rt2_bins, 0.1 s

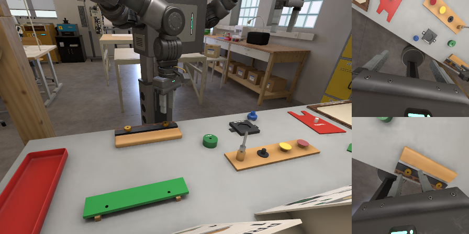R 424 -258 118, 0 0 -100, 34 -94 0, 40. L 546 185 385, 0 0 -100, 0 -100 0, 110. Camera 930 -590 414, -70 52 -49, 58 81 3

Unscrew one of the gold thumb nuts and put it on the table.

0 127 128 127 128 128 128 162 128 128 128 128 128 128 0
